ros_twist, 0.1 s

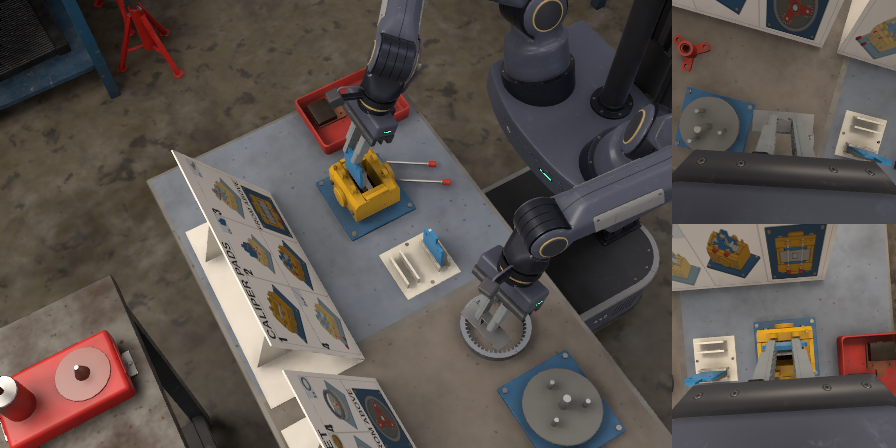R 560 -68 173, 39 0 -92, 1 -100 0, 19. L 528 335 166, 35 7 -93, 18 -98 0, 17. Base. Camera 915 702 1367, -18 -47 -86, -88 47 -7

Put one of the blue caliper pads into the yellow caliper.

right_twist: {linear: {x: 0.000, y: -0.001, z: -0.065}, angular: {x: 0.00, y: 0.00, z: 0.00}}
right_gripper: {position: 0.000}
left_twist: {linear: {x: 0.000, y: 0.000, z: 0.000}, angular: {x: 0.00, y: 0.00, z: 0.00}}
left_gripper: {position: 0.000}
cmd_vel: {linear: {x: 0.000, y: 0.000}, angular: {z: 0.00}}
